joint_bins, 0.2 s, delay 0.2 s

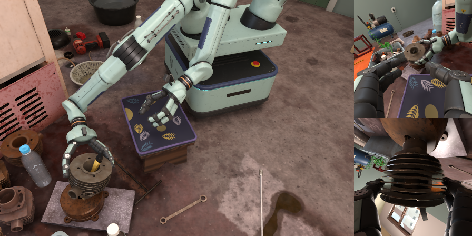R joints 50 83 -54 66 98 114 69, 501 -773 191, 96 4 -29, -14 93 -34, 144, tips 0 -84 177, 15 82 178, -15 83 179. L joints -66 85 -14 87 153 50 -106, 433 -517 334, 31 -87 -38, -94 -24 -24, 59, tips 0 42 176, 15 -40 178, -15 -40 178. Torso joints 7. Camera 1142 -688 1090, -64 26 -73, 33 94 4

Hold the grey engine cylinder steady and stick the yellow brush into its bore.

129 128 126 119 128 119 149 216 128 128 128 128 128 128 128 128 128 128 128 128 128 128 128 128 100 128 128 128 128 128 128 128 128 128 128
